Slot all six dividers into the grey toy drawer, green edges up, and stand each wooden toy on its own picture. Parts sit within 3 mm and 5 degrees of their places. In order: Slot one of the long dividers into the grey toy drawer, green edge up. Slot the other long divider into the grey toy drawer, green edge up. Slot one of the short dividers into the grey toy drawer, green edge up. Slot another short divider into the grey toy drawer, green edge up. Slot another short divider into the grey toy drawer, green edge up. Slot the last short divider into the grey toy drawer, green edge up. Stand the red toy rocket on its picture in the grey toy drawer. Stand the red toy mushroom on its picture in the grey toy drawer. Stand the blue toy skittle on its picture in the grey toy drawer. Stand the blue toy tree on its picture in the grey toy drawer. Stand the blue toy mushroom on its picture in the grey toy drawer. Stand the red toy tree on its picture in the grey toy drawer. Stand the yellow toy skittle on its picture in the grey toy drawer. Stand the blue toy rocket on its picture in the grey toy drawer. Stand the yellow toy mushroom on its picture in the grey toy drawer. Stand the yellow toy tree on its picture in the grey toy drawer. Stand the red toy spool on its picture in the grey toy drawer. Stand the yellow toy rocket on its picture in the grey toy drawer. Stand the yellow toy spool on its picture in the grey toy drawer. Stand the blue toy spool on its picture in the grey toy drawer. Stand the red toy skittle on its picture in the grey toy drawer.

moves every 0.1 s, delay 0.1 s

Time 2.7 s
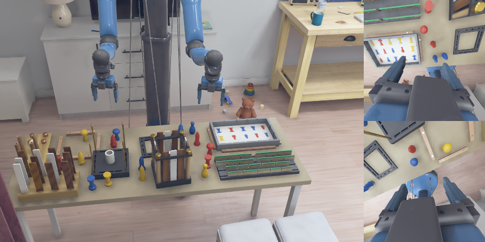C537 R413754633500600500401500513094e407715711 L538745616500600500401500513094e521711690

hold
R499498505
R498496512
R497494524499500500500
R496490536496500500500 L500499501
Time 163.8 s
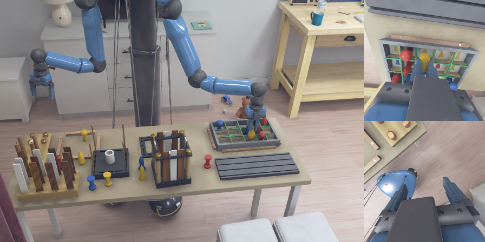C537 R323771664491599494404493527094e389744709 L593785618500600500400500493018e524735658

L500520500
L500516500
L500509500
L500504500
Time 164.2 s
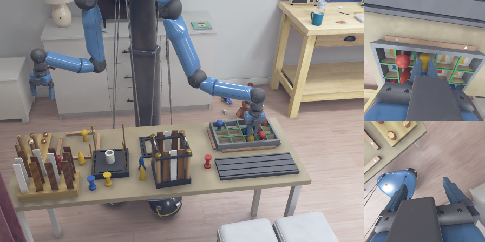C537 R323771664491599494404493527094e389744709 L593794618500600500400500493018e524735658

hold
hold
hold
L499501500500500501519
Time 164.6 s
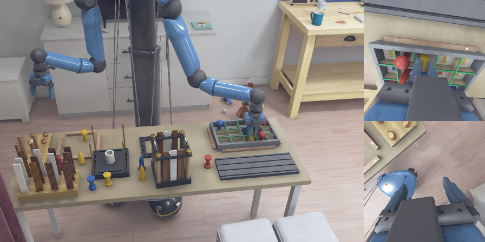C537 R323771664491599494404493527094e389744709 L593794618500600500400500493018e524735658

hold
L500501500500500500500
hold
hold
hold
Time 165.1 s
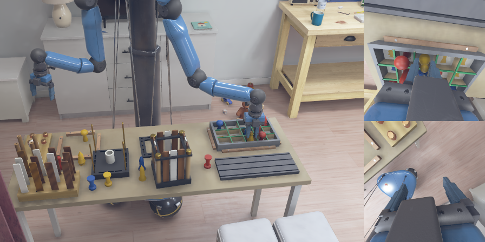C537 R323771664491599494404493527094e389744709 L593795618500600500400500493037e523735658

hold
hold
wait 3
L500499500
L500494500
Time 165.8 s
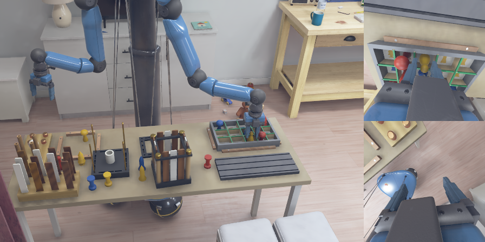C537 R323771664491599494404493527094e389744709 L593794618500600500400500493037e524735658

L499488500
L498476500
L496462500500499500500
L488455497499497500500
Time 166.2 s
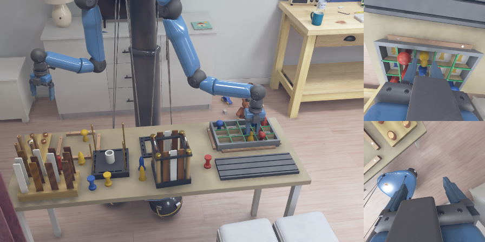C537 R323771664491599494404493527094e389744709 L592786618500600500400500493037e523735658

L476457494499495500500
L465464492497493499500
L458472490493491495500
L454478490491490493500
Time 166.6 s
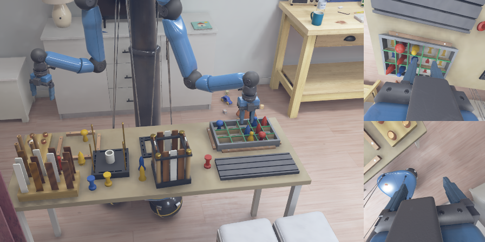C537 R323771664491599494404493527094e389744709 L578768614505600494402504482037e515739660

L452479491490490494500
L452481491491490496500
L450484491492490498500
L449488491492490500500
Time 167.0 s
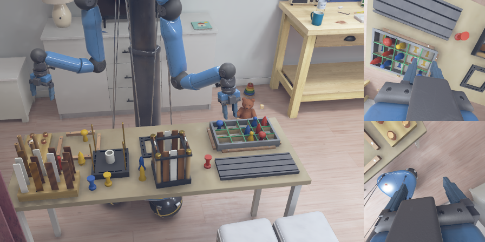C537 R323771664491599494404493527094e389744709 L557759610514597483406508466037e499743668

L448492492493489502500
L447493492494489503500
L446494491495490504500
L446495490495490504500
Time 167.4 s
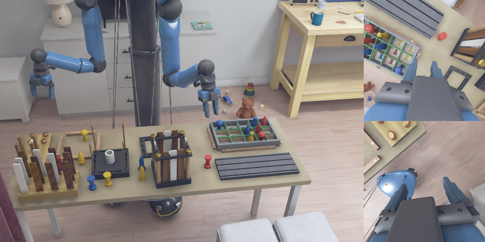C537 R323771664491599494404493527094e389744709 L534756606515596476413502451037e490744676

L447495489495489504500
L448494488495489504500
L448494486495490505500
L448495484495490505500
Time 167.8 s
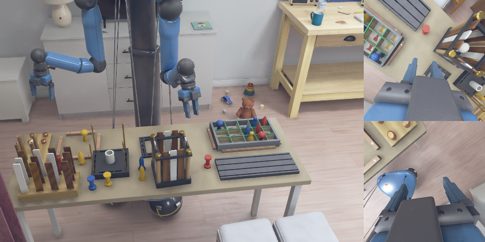C537 R323771664491599494404493527094e389744709 L512753601514595471422493438037e489744681

L448495482495489505500
L449494480495489505500
L450494477494489505500
L451494474494489505500
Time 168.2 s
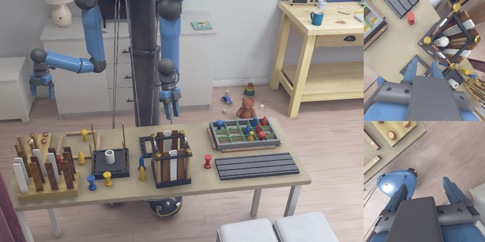C537 R323771664491599494404493527094e389744709 L490750592514593466434483427037e489744675

L453494471495490505500
L455495469496490505500
L456495467497489505500
L462500468500490504500
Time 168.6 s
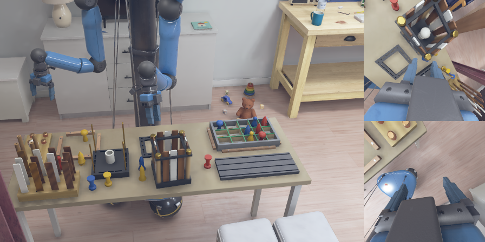C537 R323771664491599494404493527094e389744709 L470748579514592463448475418037e483743660

L469508471503491502500
L478519479507493499500
L488528489510497497500
L495538497513499497500
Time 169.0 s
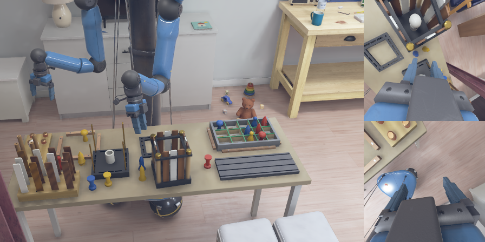C537 R323771664491599494404493527094e389744709 L460756569518595474456484411037e477739649

L500547502514500497500
L501549503511500497500
L500545502505500499500
L500536501501500500500
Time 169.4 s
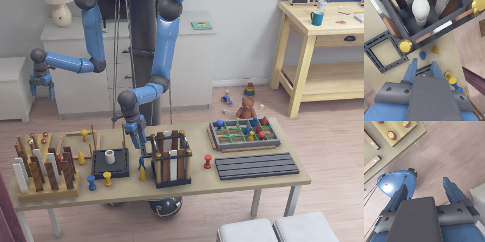C537 R323771664491599494404493527094e389744709 L460774570522597489457500410037e477738647

L501525501
L500514501
L500506500
L500502499
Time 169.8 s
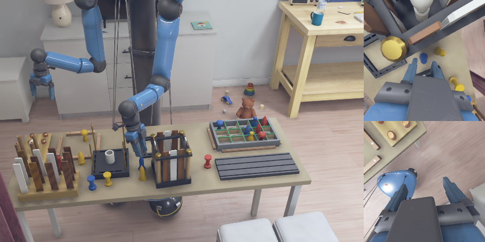C537 R323771664491599494404493527094e389744709 L460784570522597489457500410037e478739649

hold
hold
hold
L500505501
L500511500
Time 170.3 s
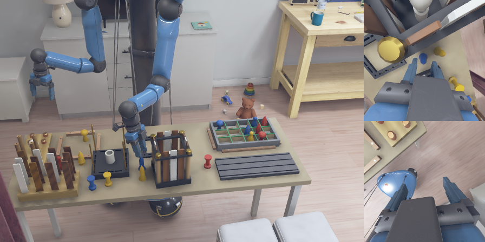C537 R323771664491599494404493527094e389744709 L460785570522597489457500410037e478739649

L500518500
L500523499
L500523500
L500519500
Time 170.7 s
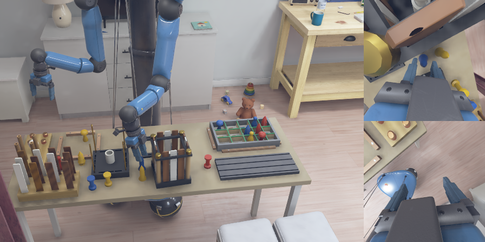C537 R323771664491599494404493527094e389744709 L460792570522597490457500410037e478739650

L500512500
L500505500
hold
hold
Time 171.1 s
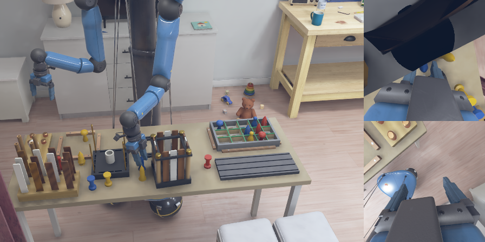C537 R323771664491599494404493527094e389744709 L460798570522597489457500410037e478739650

L500500501500500500463
hold
hold
hold
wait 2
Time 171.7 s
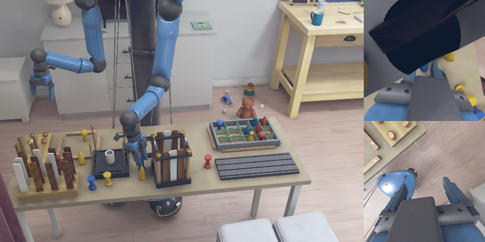C537 R323771664491599494404493527094e389744709 L460798570522597489457500410037e478739650

hold
hold
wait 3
L500499500
L500497500
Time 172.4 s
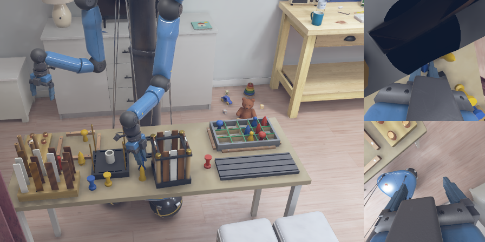C537 R323771664491599494404493527094e389744709 L460798570522597489457500410020e478739650

L500491500
L500482500
L500468500
L500455500
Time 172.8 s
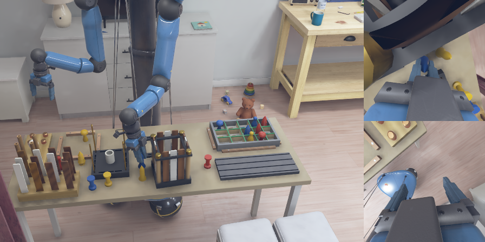C537 R323771664491599494404493527094e389744709 L460790570522597489456500410020e478739650

L500448500
L500446499500500500500
L500446498494500502500
L500448497488500503500
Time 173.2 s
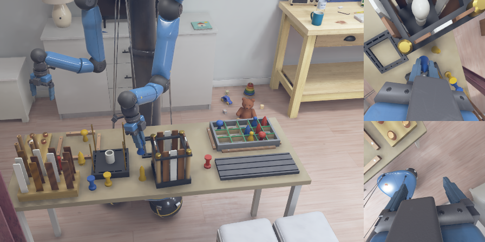C537 R323771664491599494404493527094e389744709 L460769570521597487456498410020e477738647

L501457498487500503500
L502467499489500503500
L503473499490500503500
L505472499490499502500
